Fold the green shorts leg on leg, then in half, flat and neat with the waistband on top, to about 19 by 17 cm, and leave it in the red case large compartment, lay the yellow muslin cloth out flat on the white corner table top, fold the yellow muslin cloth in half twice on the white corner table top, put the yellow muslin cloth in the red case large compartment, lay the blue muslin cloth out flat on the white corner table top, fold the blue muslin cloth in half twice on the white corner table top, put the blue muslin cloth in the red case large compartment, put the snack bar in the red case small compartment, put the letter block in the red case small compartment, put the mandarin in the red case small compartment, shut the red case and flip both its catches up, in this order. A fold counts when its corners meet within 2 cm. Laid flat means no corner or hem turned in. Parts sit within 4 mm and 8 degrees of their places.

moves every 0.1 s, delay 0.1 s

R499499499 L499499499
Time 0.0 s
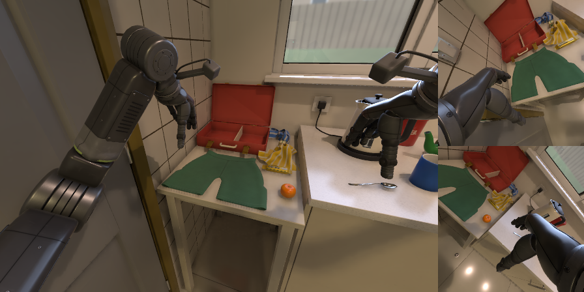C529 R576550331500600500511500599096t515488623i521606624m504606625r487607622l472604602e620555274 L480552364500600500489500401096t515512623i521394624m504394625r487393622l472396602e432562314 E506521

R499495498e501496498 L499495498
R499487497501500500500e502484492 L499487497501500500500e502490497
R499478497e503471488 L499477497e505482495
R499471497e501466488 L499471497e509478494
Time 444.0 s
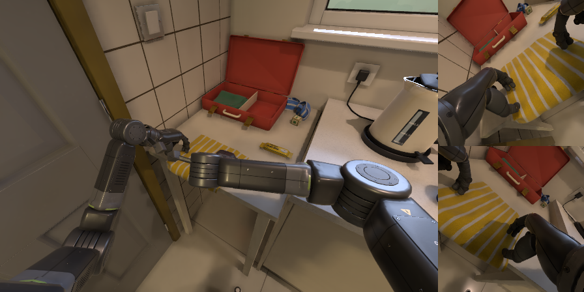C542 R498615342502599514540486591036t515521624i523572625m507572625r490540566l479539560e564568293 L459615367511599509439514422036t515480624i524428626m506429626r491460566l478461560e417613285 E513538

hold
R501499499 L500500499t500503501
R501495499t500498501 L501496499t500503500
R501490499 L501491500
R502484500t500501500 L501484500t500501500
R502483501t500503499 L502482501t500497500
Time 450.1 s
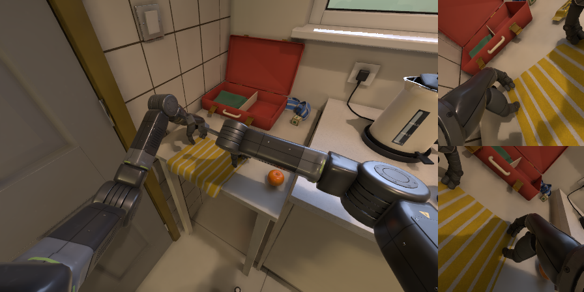C543 R516621360497600502551500586034t515522624i523572625m506570625r490540566l479539560e571573293 L476621390502600498435500424034t515478624i523428625m506429625r491460566l478461560e436602307 E513538

R505500507500499500500t500501500m500502501 L504500506500499500500
R505500508t500500501m500501501 L505500506500499500500t500501501
R506500509500499500500t500504500i500498500m500499500r500500499l500500499 L505500507
R506500509500499500500t501509498i500495499m500496499r500500497l500500497 L505500507500499500500
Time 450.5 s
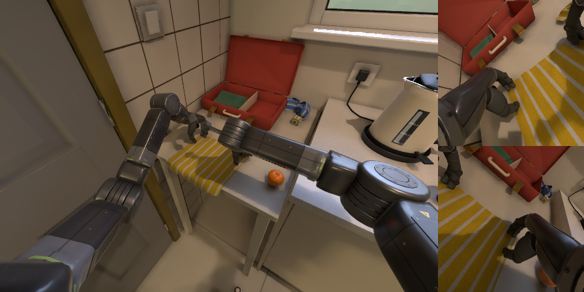C542 R516616362497600502551500586034t515521624i523571625m506570625r490540566l479539560e569567293 L476615392502600498436500423034t515478624i524429626m506429625r491460566l478461560e436594308 E513538

R506501508t501509498 L505500507
R506500508500499500500t500504500i500498500m500498500r500500497l501500497 L505500506500499500500
R505499508t499499501r500500497 L504500506500499500500m500497501
R505500509501499500500l500501498 L504500506500499500500i499499500
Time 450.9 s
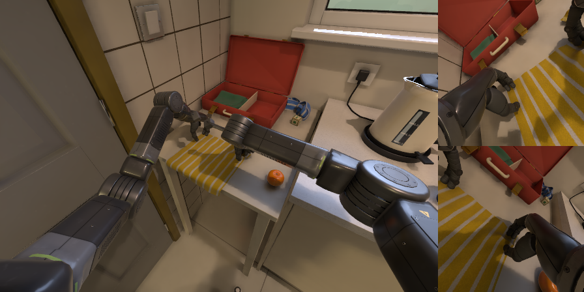C543 R520621367497600501549500587023t516529623i523566625m506566624r491540563l479539556e571572294 L479621396502600498437500422035t515479625i524429626m506429625r491460566l478461560e440598310 E513538

R505500508501499500500r499501499 L504500507500499500500i499499499
R506500508500498500500l500501500 L505500507500499500500t500500499
R506501508r500501501l500500501 L505500507500498500500
R506500509t501500500r500500502l500499502 L505500506i501500501m500496501
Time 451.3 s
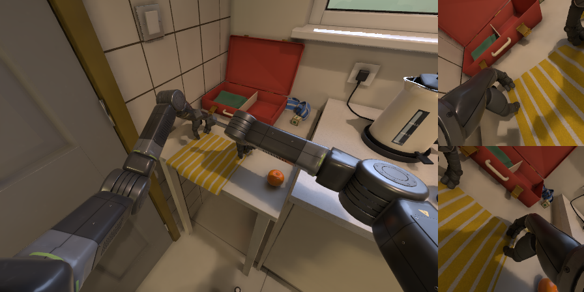C542 R520616370497600501548500588025t515526624i523567625m506566624r490541561l479540555e568567293 L479615398503600498438500421035t515478624i523428625m506429625r491460566l478461560e440589311 E513538

R506500508501499500500 L504500506
R506500508l500500502 L505500506500499500500t500500501
R506500508m500500501r500500501 L505500507
R506500509500499500500t499500500r500500501 L505500506500499500500
